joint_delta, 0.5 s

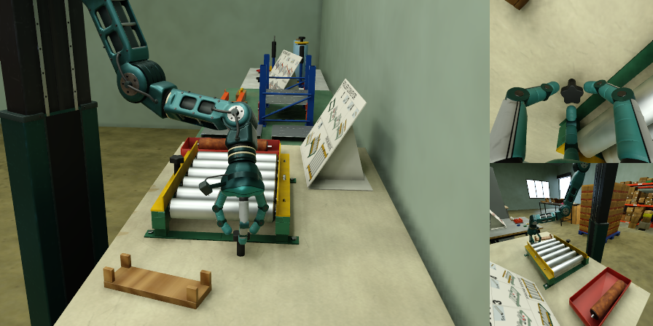R joints -9 17 66 -38 -66 -110, 510 6 58, 0 -1 -100, -64 77 0, 46, tips 0 -31 152, 27 16 152, -28 16 153. Torso joints 834. Base. Camera 1078 -813 551, -53 78 -32, 82 57 1

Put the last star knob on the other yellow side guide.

R499504482495512512494t500504500i496498500m505497499 B500500500
